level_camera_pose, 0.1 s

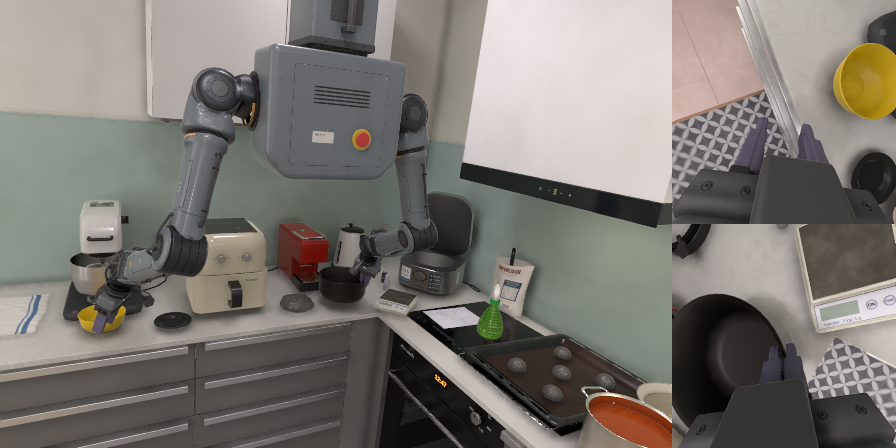R 172 649 1633, 2 89 45, 87 21 -45, 8. L -613 645 1143, -41 90 14, 10 -11 99, 40. Base. Camera 1623, 2 25 97, 100 -9 0
R543662658502589545587521455008 L347661536459590514510489599040 B500500500

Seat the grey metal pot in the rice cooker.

R544649658502589546585522453000
